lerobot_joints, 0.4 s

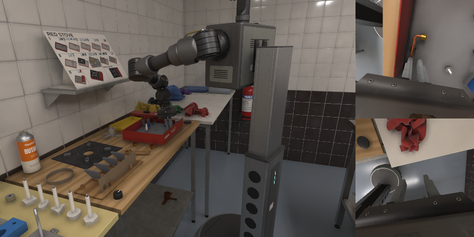R joints 120 58 -128 136 -72 -7 -40, 401 -382 259, 16 -6 -99, 39 -91 12, 45. L joints 75 16 -108 90 -67 -5 96, 445 113 44, -15 -6 -99, 91 38 -17, 13. Torso joints 916. Camera -502 1033 513, 66 -69 -30, -73 -68 -2
{"right_j1.pos": 119.8, "right_j2.pos": 57.9, "right_j3.pos": -127.6, "right_j4.pos": 136.2, "right_j5.pos": -71.7, "right_j6.pos": -7.5, "right_j7.pos": -39.7, "right_grip.pos": 41, "left_j1.pos": 74.8, "left_j2.pos": 16.1, "left_j3.pos": -107.5, "left_j4.pos": 89.7, "left_j5.pos": -67.2, "left_j6.pos": -4.9, "left_j7.pos": 95.9, "left_grip.pos": 12, "t1.pos": 916.2}

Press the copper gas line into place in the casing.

{"right_j1.pos": 119.7, "right_j2.pos": 57.7, "right_j3.pos": -127.5, "right_j4.pos": 135.6, "right_j5.pos": -71.7, "right_j6.pos": -7.1, "right_j7.pos": -40.1, "right_grip.pos": 41, "left_j1.pos": 73.5, "left_j2.pos": 15.4, "left_j3.pos": -108.3, "left_j4.pos": 87.8, "left_j5.pos": -66.2, "left_j6.pos": -5.6, "left_j7.pos": 94.6, "left_grip.pos": 11, "t1.pos": 915.2}
